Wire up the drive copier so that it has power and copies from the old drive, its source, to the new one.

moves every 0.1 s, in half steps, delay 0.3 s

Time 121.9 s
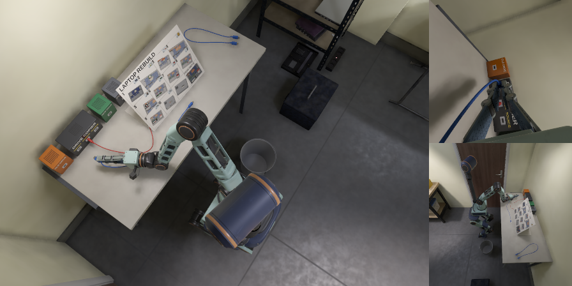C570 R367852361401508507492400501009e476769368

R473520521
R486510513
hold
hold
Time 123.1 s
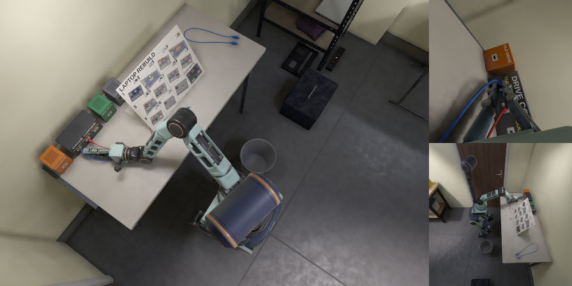C570 R349860372401506508494400503009e467783375

R491502508
R489500508
R486500511
R480498514
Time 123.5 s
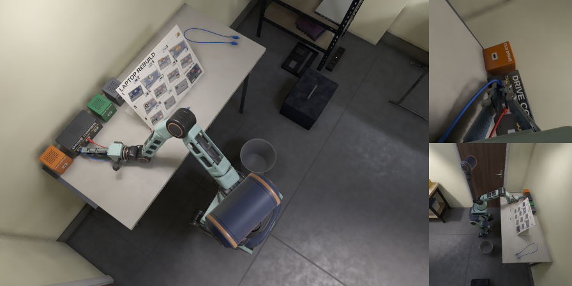C570 R347861373401506508494400503009e466784375

R475498517
R469498520
R466496523
R469496520
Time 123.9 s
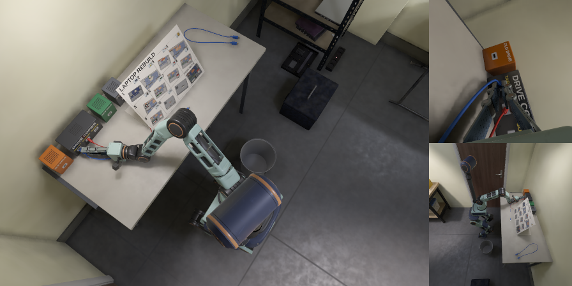C570 R347860374400507507494400503009e466785376

hold
hold
R484496511
R493498505
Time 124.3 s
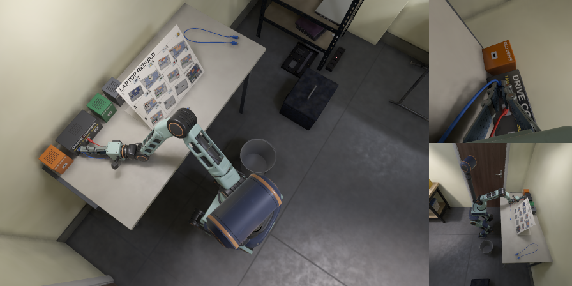C570 R345861375400507507493400503009e466786376

R498498502
R504498499
hold
hold
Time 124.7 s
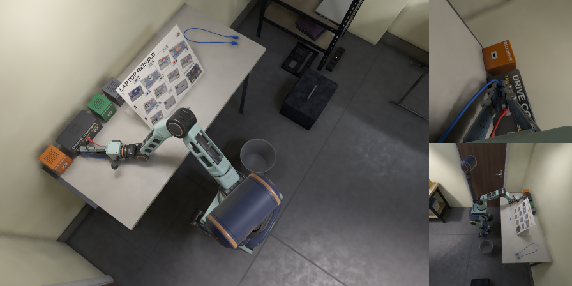C570 R345861374400507507494400503009e466785376

hold
R502498502
R500498502500502500512
hold
hold
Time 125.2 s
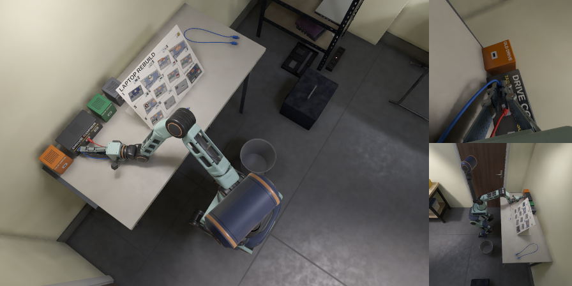C570 R345861374401506508494400503009e466785376

hold
R502500500
R510500498
R522498498
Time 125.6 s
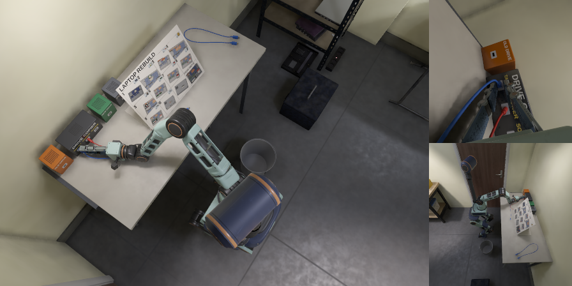C570 R345860375401506509494400503021e466785375

R538492497502500498500
R546482498506500497500e526462487
R544470498513498492500e529446472
R538460497518498487500
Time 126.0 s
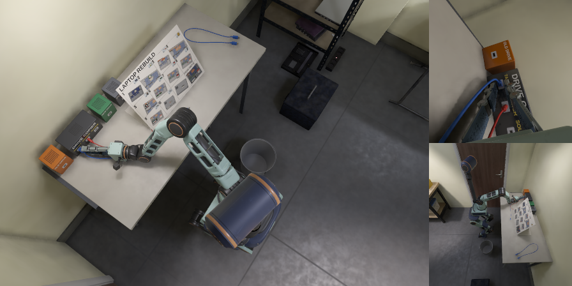C570 R350860374401507509493400502021e468782375

R528454499522500486500
R520456500524500485500
R512462500520500486500
R510470498514500489500
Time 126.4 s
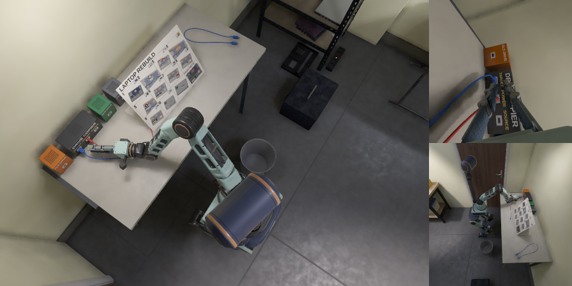C570 R358853373401513509486401492021e474772370

R504484499507500495500
R502494500
hold
hold
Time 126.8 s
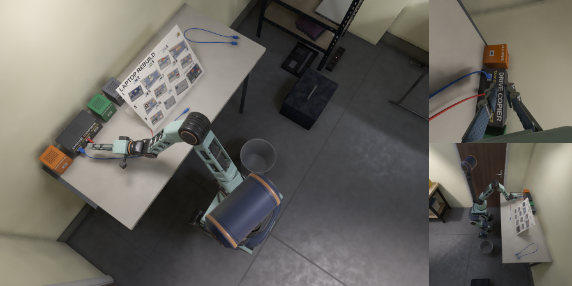C570 R361845373403520512478405479021e480762360

R521494490502504498507
R541488480503508495500
R555482480506518491500
R555486492508528486500
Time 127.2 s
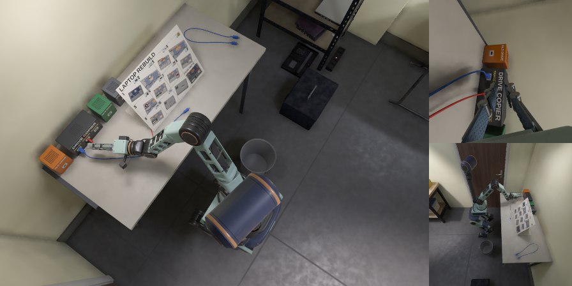C570 R361845373403521512477405479021e481761359

R553488498509532482500
R548492505509530480500
R547494510507530480500
R545494514507532480500
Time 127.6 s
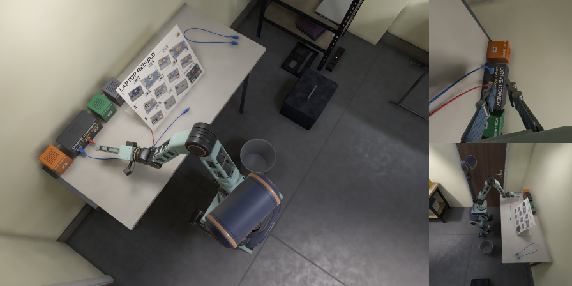C570 R373842370408527528467408479028e487753347

R548494520506532479500
R549496524504530477500
R552496529504530477500
R555498533504528477500
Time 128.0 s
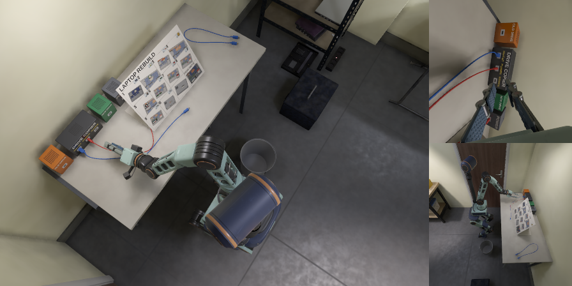C570 R383841372422538549449415484028e494747333

R559500536502528475500
R561498542500530476500
R566500547499528474500
R568502551499526474500
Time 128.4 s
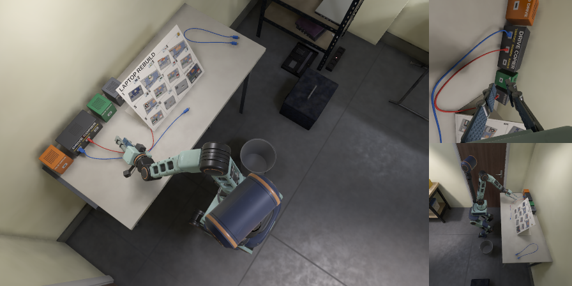C570 R395840379442548565433426495028e498745328

R571504552498526476500
R573504556495526474500
R576504557495524474500
R576504559495524474500
